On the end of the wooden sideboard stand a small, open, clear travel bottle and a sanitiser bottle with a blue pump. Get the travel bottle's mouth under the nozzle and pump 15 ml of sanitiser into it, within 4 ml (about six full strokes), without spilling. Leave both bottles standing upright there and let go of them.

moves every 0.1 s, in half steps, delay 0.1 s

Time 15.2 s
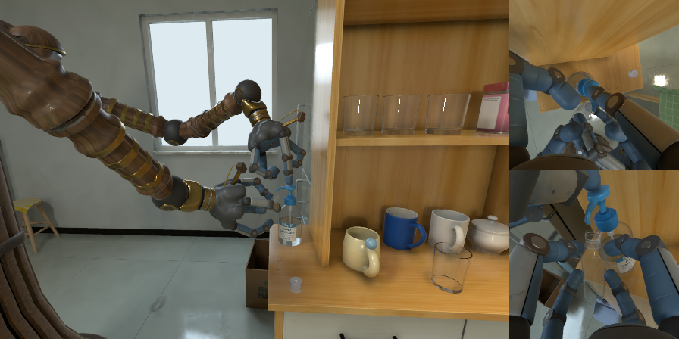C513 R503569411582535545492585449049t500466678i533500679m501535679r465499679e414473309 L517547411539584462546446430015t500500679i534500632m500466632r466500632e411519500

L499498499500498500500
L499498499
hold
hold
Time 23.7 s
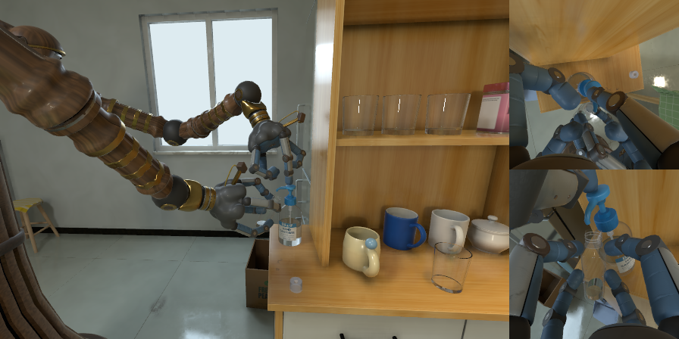C513 R504569411583534544492585448049t500466678i533500679m501535679r465499679e414474309 L517546412539584462547446430012t500497677i534500632m500466632r466500632e411519500

R494500473494508487500e493542477 L478478515t500502502
R494502467494510487500e490552471 L474478519t500503502
R496504466494510487500e489554473 L472474523
R497506464494510484500e486562472 L469472525
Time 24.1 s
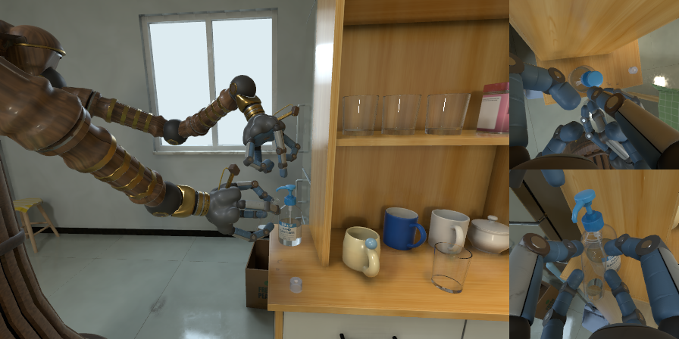C513 R503570404589529536496583444049t500466678i533500679m501535679r465499679e411483303 L512541416540584462547446430014t500499678i534500632m500466632r466500632e409519505

R499502463492512483500e483564472 L468468527
R499504460492514483500e480568472 L465470530
R502502455492514480500e476576473 L463466531
R507502448491514478500e469588472 L463464531
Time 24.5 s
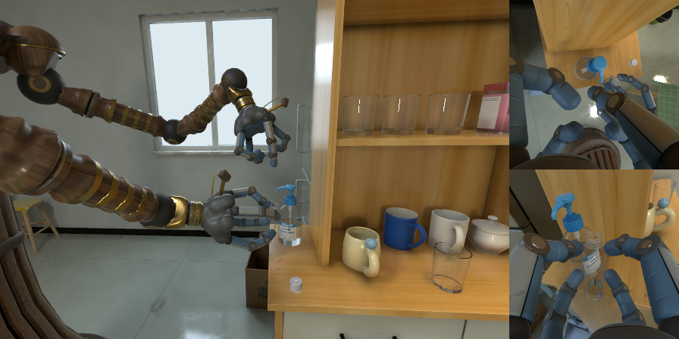C513 R504570395595519526501579439049t500466678i533500679m501535679r465499679e407496296 L505534423540583462547446430015t500500679i534500632m500466632r466500632e405519512

R511502441490516477500e462592470 L466466528
R514502438488518475500e457596477 L468468527e490508509
R512510448491516478500e459590488 L471472524e491512502
R507522461494510484500e463580498 L475478520e494508503
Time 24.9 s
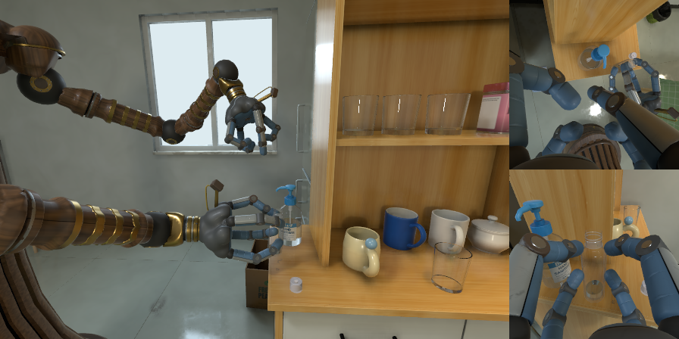C513 R507571382599505513505573432049t500466678i533500679m501535679r465499679e398515291 L499527430540583462547446430015t500500679i534500632m500466632r466500632e402520516

R502526479496506490500e471564504 L481482515e499504501
R499526493e481548509 L485488511
R497518500e490528509 L491492505
hold
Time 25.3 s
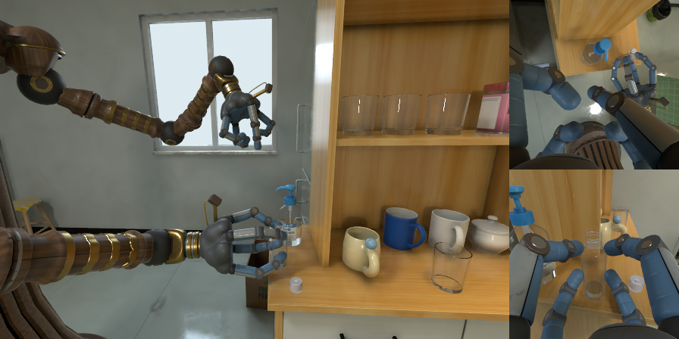C513 R507576379599501510506571430049t500466678i533500679m501535679r465499679e393526291 L496525432540584462547446430015t500500679i534500632m500466632r466500632e401521517

hold
hold
hold
hold
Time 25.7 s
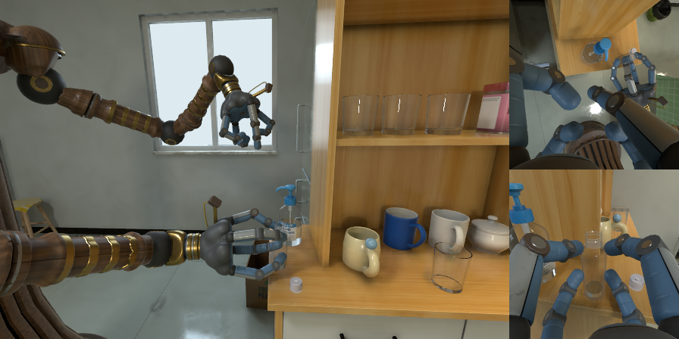C513 R507576379599501510506571430049t500466678i533500679m501535679r465499679e393526291 L496525432539584462547446430015t500500679i534500632m500466632r466500632e401521517

hold
L497500497
hold
hold
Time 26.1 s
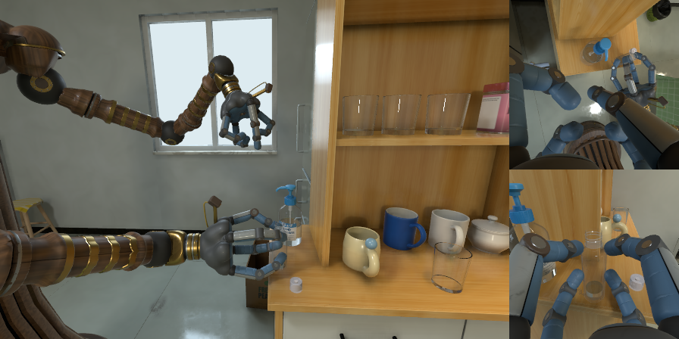C513 R507576379599501510506571430049t500466678i533500679m501535679r465499679e393526291 L496525432539584462547446430015t500500679i534500632m500466632r466500632e401521517

hold
Rt500502499i498500499m498497499r505501498
Rt500501500i499500500m500499500r501500500
Rt500499500i501500500m500501500r499500500
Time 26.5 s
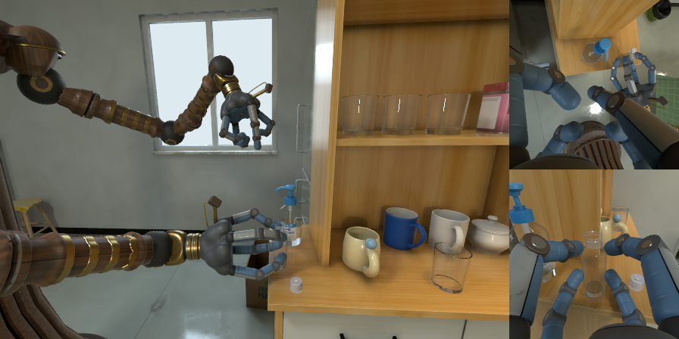C513 R507576379599501510506571430050t500466678i534500679m501535679r465499679e393526291 L496525432539584462547446430015t500500679i534500632m500466632r466500632e401521517

Rt500498500i502500500m500502500r498501500
Rt500498500i502500500m499502500r498501500
Rt500497500i503500500m499503500r497501500
R499498499t500493500i508500500m499507500r492501500
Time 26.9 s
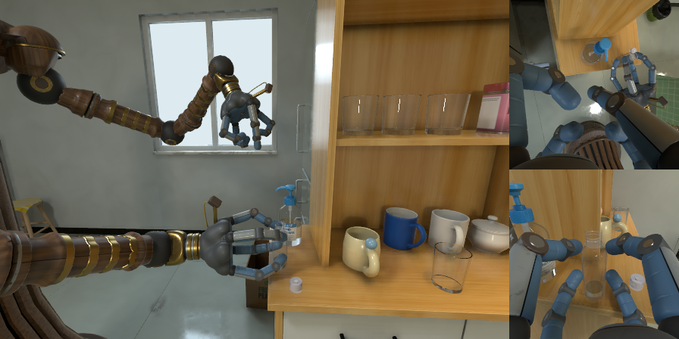C513 R507576379599501510506571430055t500463679i536500679m501538679r462499679e393526291 L496525432539584462547446430015t500500679i534500632m500466632r466500632e401521517

Rt500488500i513500500m499512500r488501500
Rm499510500
hold
Rr498500499
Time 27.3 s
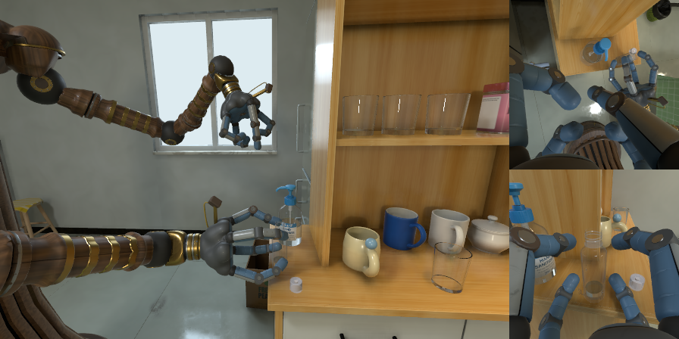C513 R507576379599501510506571430077t500452679i548500679m500549679r451500680e393526291 L496525432539584462547446430015t500500679i534500632m500466632r466500632e401521517

hold
R490498498
R475498496
R458496492e488504484
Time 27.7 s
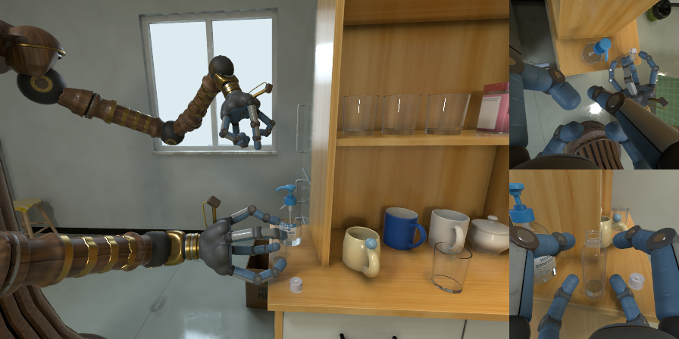C513 R505576379599501510506571430078t500451679i549500679m500549679r451500679e392526290 L496525432539584462547446430015t500500679i534500632m500466632r466500632e401521517

R444494492e485502478
R435488491e483504475
R425480489e479502468
R423474489e476498465
